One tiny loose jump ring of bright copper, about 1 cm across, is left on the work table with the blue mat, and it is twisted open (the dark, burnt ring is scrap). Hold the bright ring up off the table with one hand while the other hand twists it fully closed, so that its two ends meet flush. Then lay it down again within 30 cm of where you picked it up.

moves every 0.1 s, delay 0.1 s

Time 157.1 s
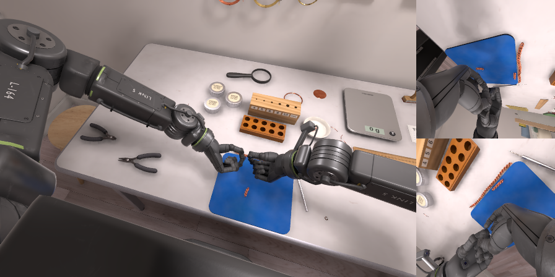C557 R526619308411527538529596502002t515529591i515550592m505537562r492534555l482533550e618571249 L525620308600509500507421560000t514466590i516457592m506463555r492465549l482465544e425551319

R497504497490513493500e492503514 L499505498489495504500
R497504497490514493500e491501516 L499505499488495504500t501497499l500501501
R497503497490514493500 L500505498488495504500
R498503496490514493500 L500504499489494504500
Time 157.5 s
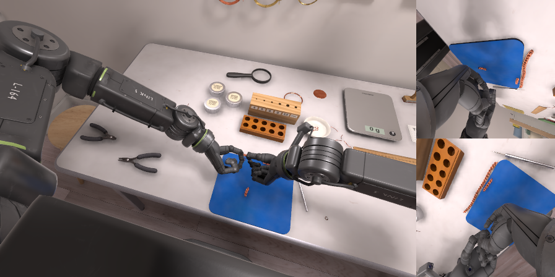C558 R525623309421539548536592485002t515529591i515550592m505537562r492534555l482533550e614573255 L524624310599514504507430571000t514466590i516457592m506463555r492465549l482466545e425554321

R498504497491513494500 L500504498489494504500
R497504497491513494500 L500505498489494504500
R497504498491512494500 L500505498489495504500
R498502498493509495500 L500503499492497503500
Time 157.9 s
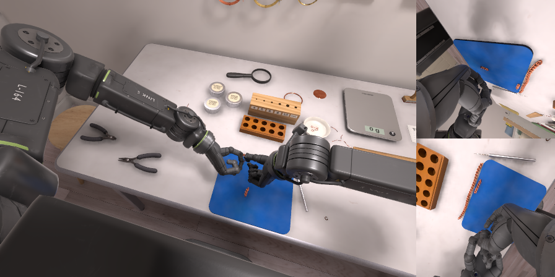C557 R526623307432550554539587469002t515529591i515550592m505537562r492534555l482533550e611573259 L525624308598519509504441581000t514466590i516457592m506463555r492465549l482466545e427553319

hold
hold
hold
R499501499503501500500
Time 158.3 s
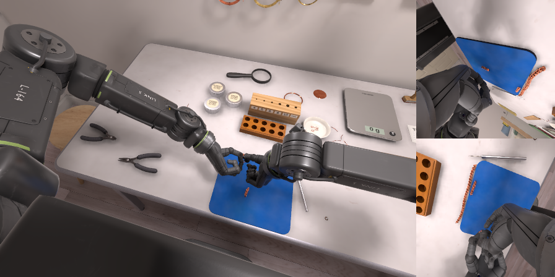C557 R526623307436553555540585464002t515529591i515550592m505537562r492534555l482533550e610573261 L525625308597521509504444583000t514466590i516457592m506463555r492465549l482466545e427553319

R498502499506502501500
R497503499508503501500
R497503499509504501500
R497503500509504500500
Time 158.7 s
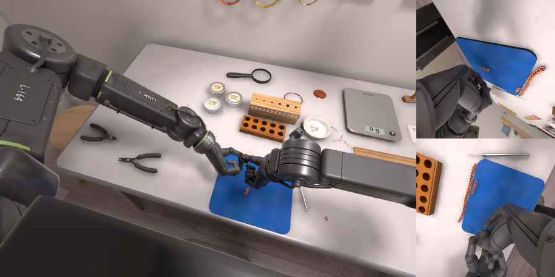C557 R525624307437548561538587470002t515529591i515550592m505537562r492534555l482533550e609575259 L525625308597521509504444583000t514466590i516457592m506463555r492465549l482466545e427553319

R497502500509504500500
R498501499
Lt502497498
R500500499501500500500
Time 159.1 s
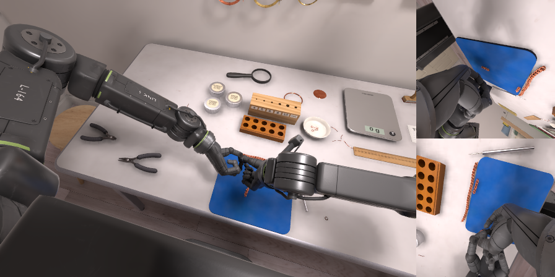C557 R524624307440543567537590475002t515529591i515550592m505537562r492534555l482533550e609578258 L525625308597521509504444583000t514466590i516457592m506463555r492465549l482466545e427553319

hold
hold
R500500499
hold
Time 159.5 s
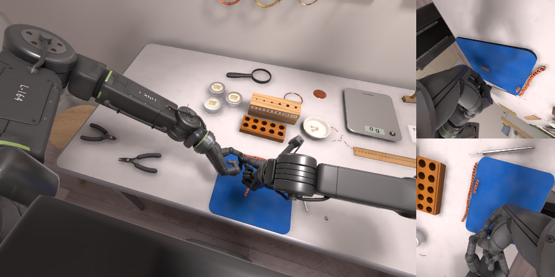C557 R524624307439543567537590476002t515529591i515550592m505537562r492534555l482533550e609578258 L525625308597521509504444583000t516466590i516457592m506463555r492465549l482466545e427553319

hold
hold
R500500500t500503500i501497500
Rt500505500i501494500
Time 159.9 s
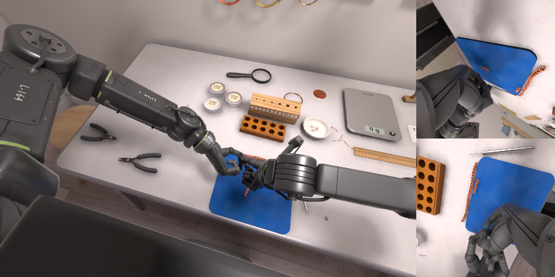C557 R524625307439543567537590476001t515530591i515550592m505537562r492534555l482533550e609578258 L525625308597521509504444583000t516466590i516457592m506463555r492465549l482466545e427553319

hold
Rt500504500i501494499
Rt500499500i500498499
Rt500502498i500497498m500500499r500500499l500500499
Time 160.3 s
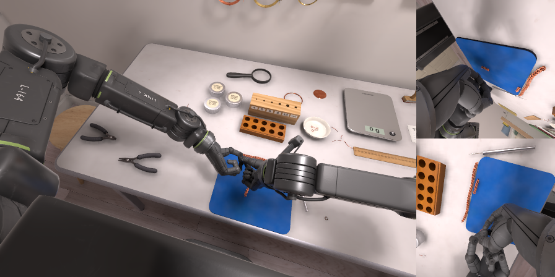C557 R524625308439543567537590476000t514533591i516544592m505537563r492534555l482533550e609578258 L525625308597521509504444583000t516466590i517457592m506463555r492465549l482466545e427553319

Rt501505497i501495497m500500497r500500497l500500498
Ri501495497
Rt501504498i501496498m500500497l501500498
Ri500496498m500500497r500500498l501500498
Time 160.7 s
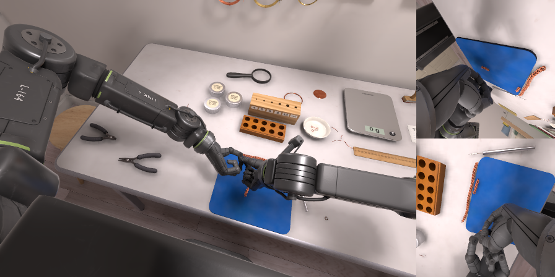C557 R524625308439543567537590476000t515534590i516543591m505537560r492534553l482533548e609578258 L525625308597521509504444583000t516466590i517457592m506463555r492465549l482466545e427553319

Rt501504498r500500498
Rm500500497r500500498l500500498
Rr500500498l500500498
Rm500500497r500500498
hold
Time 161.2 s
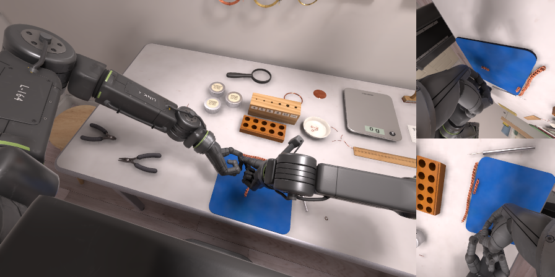C557 R524625308439543567537590476000t515534590i516543591m505537555r492533550l483533545e609578258 L525625308597521509504444583000t516466590i517457592m506463555r492465549l482466545e427553319

Rt500503498i500498498m500500501r499500500
Rt500499500i500502500m500501503r500500502l500500501
Rt500497500i499505500m500500504r500501504l500500504
Rt500497501r500501504
Rm500498504r500500503
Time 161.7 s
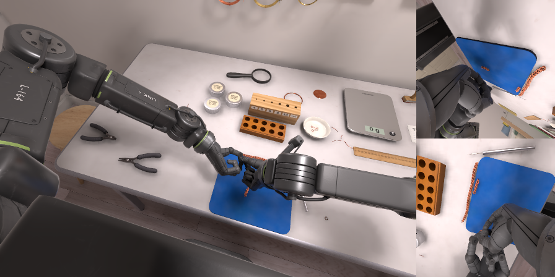C557 R524625308439543567537590476000t515532590i516546591m505537558r492534552l482533547e609578258 L525625308597521509504444583000t516466590i517457592m506463555r492465549l482466545e427553319

Rm500499503
R500499500497496500500r500500502l500500501
R500498501494492500500m500501501l500500501
R501498502492489500500m500501501l500500501
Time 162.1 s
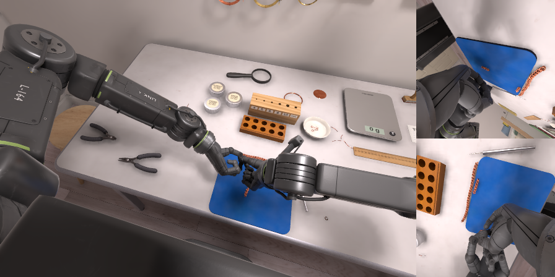C557 R524625308438544565538589475000t514531591i515548592m505536561r492534555l482533549e609577259 L525625308597521509504444583000t516466590i517457592m506463555r492465549l482466545e427553319

R500498501492488500500m500501501
R500499500494492500500
hold
hold
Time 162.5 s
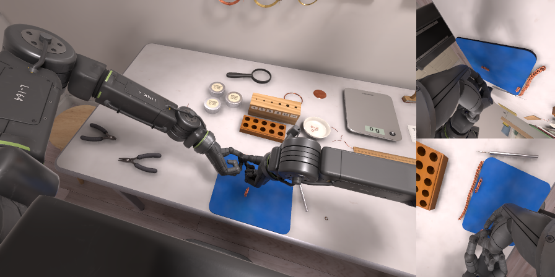C557 R524624308431549553541587472000t514531591i515548592m505537562r492534555l482533550e610573260 L525625308597521509504444583000t516466590i517457592m506463555r492465549l482466545e427553319

R500499499
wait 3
R500500499t500503500i500497500
Rt500505500i500495500
Ri501495500
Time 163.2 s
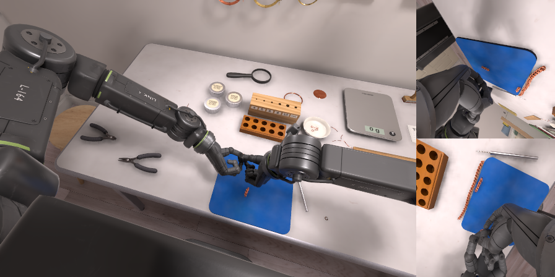C557 R524624308431550553541587472000t514533591i516546592m505537562r492534555l482533550e610573260 L525625308597521509504444583000t516466590i517457592m506463555r492465549l482466545e427553319

Rt500500499i500499500
Rt501502498i501498498m500500499r500500499l500500499
Rt501504497i501497497m500500497r500500497l500500498
Rt501506497i501495497l501500498
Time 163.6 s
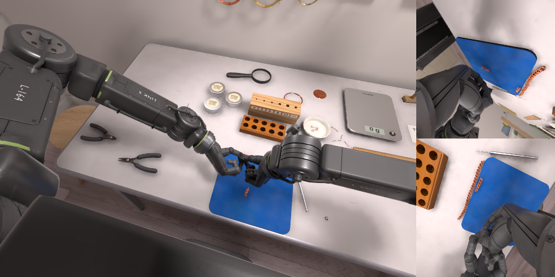C557 R524624308431550553541587472000t515534590i516544591m505537561r492534554l482533549e610573260 L525625308597521509504444583000t516466590i517457592m506463555r492465549l482466545e427553319

Rm500500497l501500498
Rm500500497r500500498l501501498
Rr500500498
Rm500500497r500500498l500500498
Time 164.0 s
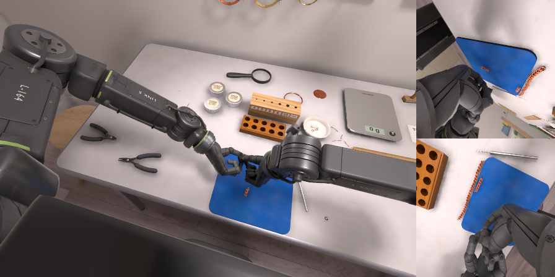C557 R524624308431550553541587472000t514534590i516544591m506537557r492534551l483533546e610573260 L525625308597521509504444583000t516466590i517457592m506463555r492465549l482466545e427553319

Rr500500498l500500498
hold
Rm500500498r499500498l500500498 Lt499496498
Lt499497499i500502499
Lt500499500i500501500
Rm500501499r500501499l500501499 Lt500501500i500499500
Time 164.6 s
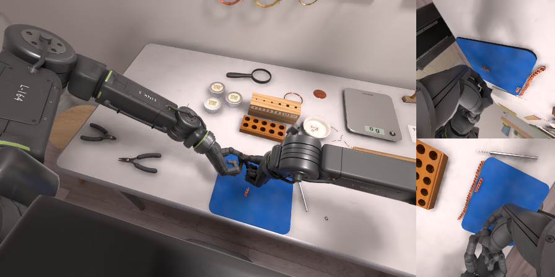C557 R524624308431550553541587472000t514534590i516544591m506537554r491534549l482533544e610573260 L525625308597521509504444583000t516466590i516457592m506463555r492465549l482466545e427553319

Lt500502500
Lt500503500i500498500
Lt500503500i500497500
Rr500501499l500501500 Lt500504500i500494500m500500501r500500501l500500501
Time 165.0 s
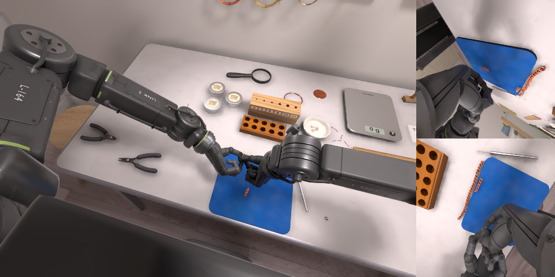C557 R524625308431550553541587472000t515535590i516543591m506538553r492535548l482534543e610573260 L525625308597521509504444583000t516468591i516455592m506463555r492465549l482466545e427553319

Lt499502500i499495500m500501504r500500502l500500502
Lt499502500m500500505l500500503
Rr500501499 Lm500500505
Lr500500502
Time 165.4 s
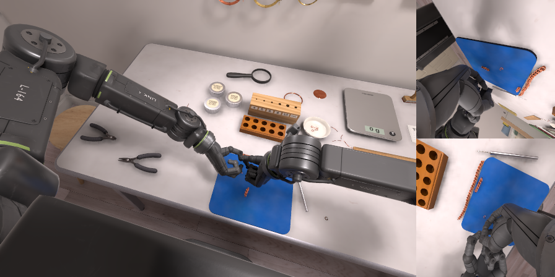C557 R524625308431550553541587472000t515535590i516543591m506538553r492536547l482535543e610573260 L525625308597521509504444583002t515471591i516450592m506463559r492465551l482466547e427553319

Lm500500502l500500501
Rt500502499i500499499r500500501 Ll500500501
Rm500499502r500499502l500499501 Lr500500502
Rt500501499i500499500m500499503r500499503l501499502
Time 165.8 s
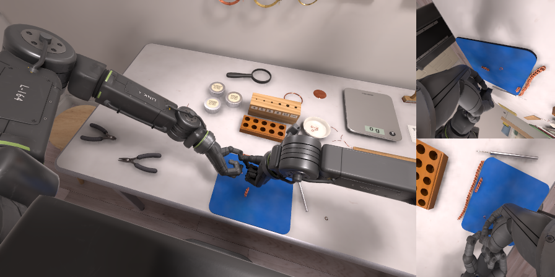C557 R524625308431550553541587472000t514535590i516544591m506538553r492536547l482535543e610573260 L525625308597521509504444583002t515472591i515450592m506463562r492465553l481466549e427553319

Ll501500501
Rm500500502l501500502
Rr500500501l500500501 Lr500501501
R501499499m500500501 L499499499t500501500i500498500l500501501
R505496496t501501500i500500499m500500502r500500501l500500501 L494497498
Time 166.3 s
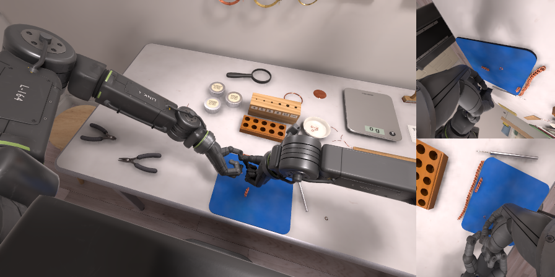C557 R524624308431550553541587472000t514534590i516544591m506537556r492535550l482534546e610573260 L525625308597521509504444583002t515472591i515450592m506463562r492466555l482466550e427553319

R509494493499499501500t500498500i499503500m500499503r500498503 L489496498500498500500
R515493492495499506500t500496500i499505500m500499504l500500501 L490496498496493502500
R519495495491498512500t500496500r500499503l501498503e520487478 L495497497491487504500
R522496497488498517500 L500498498488483506500
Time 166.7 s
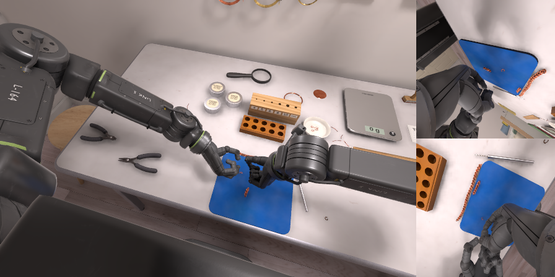C557 R528623306429549550538587469000t514532590i515547591m506536560r492533553l482534547e614571255 L522624307597522513501446584004t515473591i515448592m506463562r492466555l482467550e424552318

R522497499487497520500m500500502r500500502 L502499498486481507500
R520497499486497520500i500501500m500501501l500500501 L502500498486481507500
R519497499486497520500 L501501497486481506500
R517497499486498520500m500501501 L501503497487481506500
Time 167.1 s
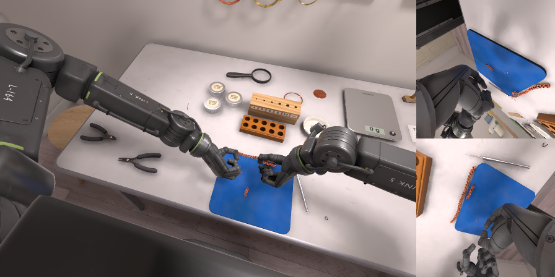C558 R534624307417539541519588456000t514530590i515549591m506536562r492533555l483532549e619570249 L522626309589534529485460590004t515473591i515448592m506463562r492466555l482467550e422554320

R515498498487498520500l500500501 L501504498487481506500
R512499498487497520500 L502505498487481507500
R509499499487497520500 L502506498486481506500
R506499499486497520500 L503508498486481506500
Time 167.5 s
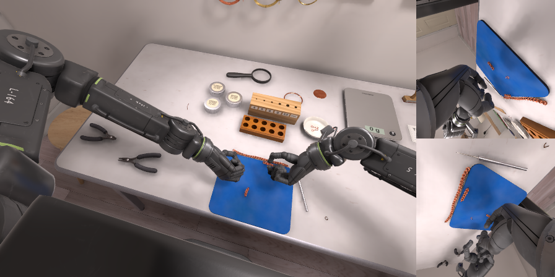C558 R539623306409524533500581442001t514530590i515550591m506537563r492533555l482532550e619573245 L522628309578546543467473590004t515473591i515448592m506463562r492466555l482467550e422557319

R504500499487498519500 L503510498486481506500
R502500499491498513500 L503510499487481507500
R500500499496499507500 L503511499487481507500
L503511499487481506500
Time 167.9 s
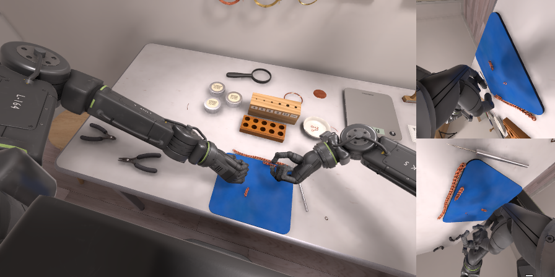C558 R541622306405509528486571431001t514530590i515550591m506537563r492533555l482532550e617577246 L523632309563559550448484584004t515473591i515448592m506463562r492466555l482467550e423562319

L504511498487482506500
L504510498487482506500
L504509499487481506500
L504507499486481506500
